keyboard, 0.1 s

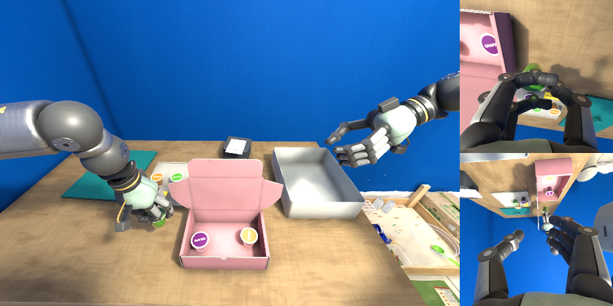R 261 250 371, -82 57 1, 0 1 -100, 42, tips 0 -31 145, 23 29 147, 0 29 147, -23 29 147. L -206 433 312, 10 98 15, -99 10 1, 41, tips 0 24 145, 23 18 116, 0 -35 147, -23 19 115. Base. Camera 556, 0 58 81, 100 0 0

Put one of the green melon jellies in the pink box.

R> d1 L> d24 r1 w1 i1 q1 x15
